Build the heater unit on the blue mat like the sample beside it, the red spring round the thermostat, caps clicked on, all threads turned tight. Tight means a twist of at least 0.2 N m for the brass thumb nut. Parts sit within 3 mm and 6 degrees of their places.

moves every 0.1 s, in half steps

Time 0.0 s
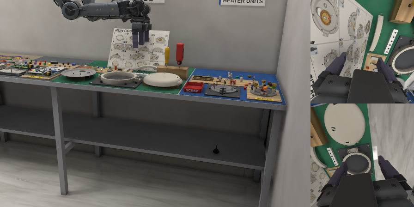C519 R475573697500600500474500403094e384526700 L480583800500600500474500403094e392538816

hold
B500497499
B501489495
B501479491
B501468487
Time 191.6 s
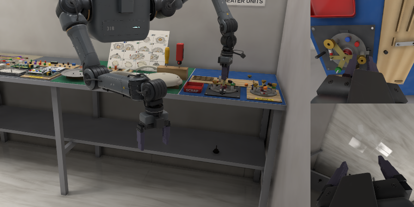C519 R498635515500600500414500449094e436588581 L600617694499600500535500594033e572483722

L500500500500384498500
L500500500500382498500
L500500500500382500500
L500500500500384500500
L500500500500384500500
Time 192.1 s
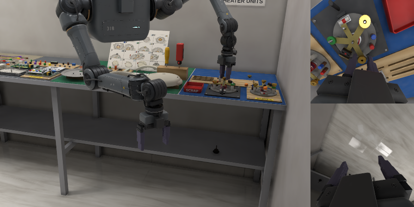C519 R498635515500600500414500449094e436588581 L600617694500600500430500572033e570486727

L500500500500384500500
L500500500500384500500
L500500500500382500500
L500500500500382500500e493518518
L500500500500384500500
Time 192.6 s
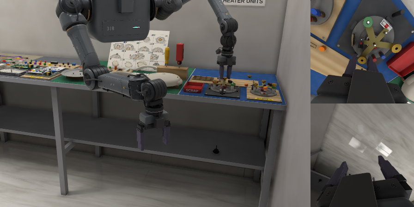C519 R498635515500600500414500449094e436588581 L600617694500600500405500468033e568490732

L500500498500384500500
L500500500502384500500
L500500500500384500481
L500500500500382500500
L500500500500390500500
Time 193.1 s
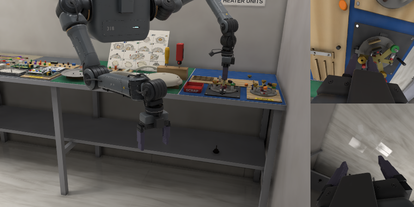C519 R498635515500600500414500449094e436588581 L600617694500600500487500401033e567494735

L500500500500434500500
L500500500500478500500
L500500500500496500500
hold
hold
hold
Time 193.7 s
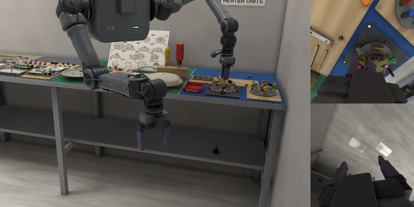C519 R498635515500600500414500449094e436588581 L600617694500600500517500401024e567494735

L500500500500550500500
L500500500500600500500
L500500500500616500500e502492492
L500500500500616500500
L500500500500616502500
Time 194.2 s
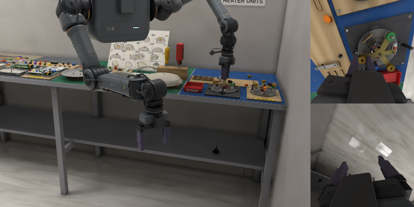C519 R498635515500600500414500449094e436588581 L600617694501600500431500427024e567492733

L500500500500618502500
L500500500500618500500
L500500500500618500500
L500500500500618502500
L500500500500616502500
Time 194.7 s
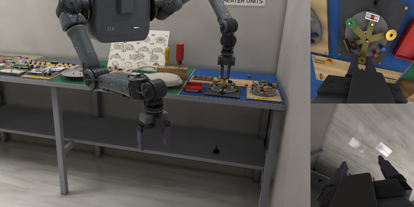C519 R498635515500600500414500449094e436588581 L600617694500600500402500520024e569488729

L498500500500616502500
L498500500500616502500
L498500500500618502500e505492488
L498500500500618502500
L498500500500616502500
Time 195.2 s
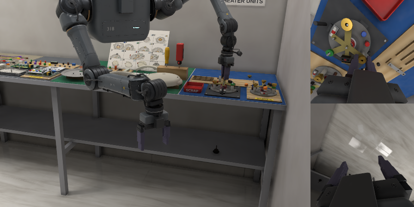C519 R498635515500600500414500449094e436588581 L600617694500600500486500599024e570485725

L498500500500616502500
L498500500500618500500
L498500500500618500500
L498500500500616500500
L500500500500616502500
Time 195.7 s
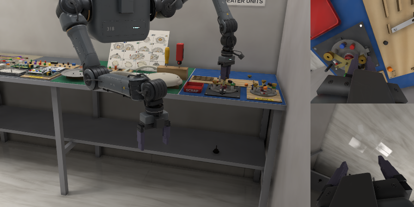C519 R498635515500600500414500449094e436588581 L600617694500600500583500556024e572482719

L500500500500616502500
L500500500500618500500
L500500500500618500500
L500500500500616500510
L500500500500616502509
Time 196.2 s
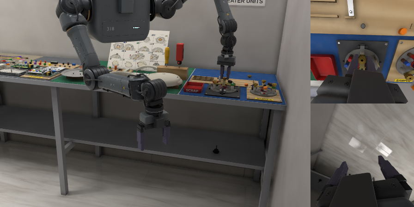C519 R498635515500600500414500449094e436588581 L600617694500600500591500459024e574478712

L500500500500600502500
L500500500500518500500
L500500500500430500500
L500500500500390500500
L500500500500384500500
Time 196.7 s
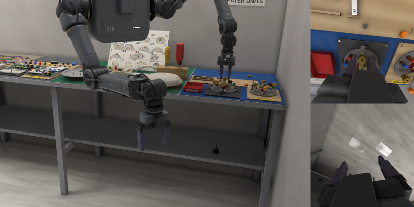C519 R498635515500600500414500449094e436588581 L600617694500600500597500476033e574478713

L500500500502384500500
L500500502502382500500
L500500500500382500500
L500500500500384500500
L500500500500384500500
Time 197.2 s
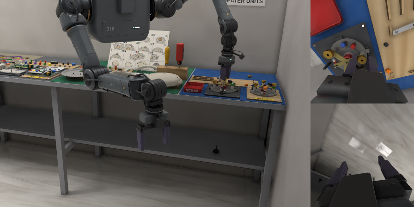C519 R498635515500600500414500449094e436588581 L600617694499600500564501577033e572482720

L500500500500384498500
L498500500502382500500
L498502500502382500500
L502500500500384500500
L502500500500384500500
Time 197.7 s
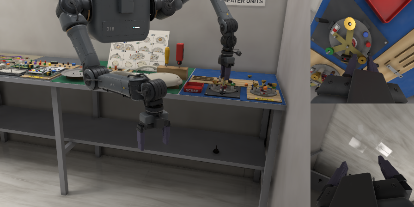C519 R498635515500600500414500449094e436588581 L600617694500600499458500591033e571485725

L500500500500384500500
L498500500502382498500
L498500500502382500500
L500500500500384500500
L502500500500384500500e493518520
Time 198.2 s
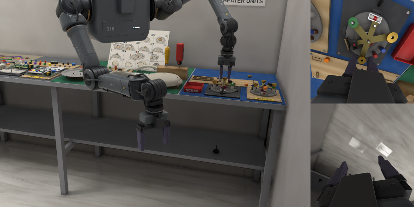C519 R498635515500600500414500449094e436588581 L600617694500600500400500502033e569489729

L500500500500384500500
L500500500500382500500
L500500500500382500500
L500500500500382500500
L500500500502384500500
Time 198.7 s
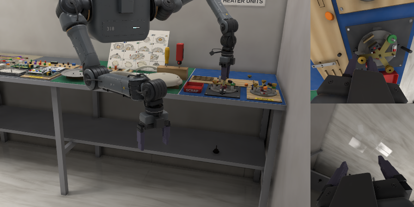C519 R498635515500600500414500449094e436588581 L600617694500600500455500411033e567493734

L500500500502384500500
L500500500500400500481
L500500500500482500500
L500500500500570500500
L500500500500610500500
